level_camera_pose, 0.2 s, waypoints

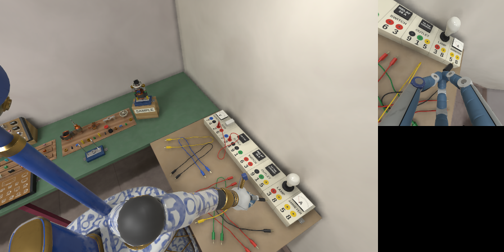R 189 848 286, 66 72 23, 38 -6 -92, 0, tips 0 -5 148, 6 5 148, -7 6 148. Base. Camera 1052, -8 76 64, 99 10 0
R547712322566572523538494408000t500500500i500500500m500500500 B500500500

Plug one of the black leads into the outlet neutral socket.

R543702324558569542553507415000t500511494i486490491m512490492
